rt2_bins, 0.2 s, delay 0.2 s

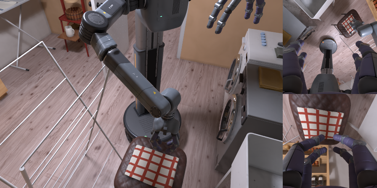R 700 -326 1017, 20 -10 -98, 61 79 4, 24, tips 22 -24 175, 22 19 174, -22 19 174, -22 -19 174. L 612 -38 1531, 0 0 -100, 0 -100 0, 151, tips 22 88 176, 22 -88 176, -22 -88 176, -22 88 176. Camera 1093 -625 1849, -64 29 -71, 42 91 0

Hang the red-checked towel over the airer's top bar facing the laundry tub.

0 140 130 101 122 124 121 201 128 128 128 128 128 128 128 128 128 128 128 128 128 128 128 128 128 128 0 128 128 128 128 128 128 128 128 128 128 128 128
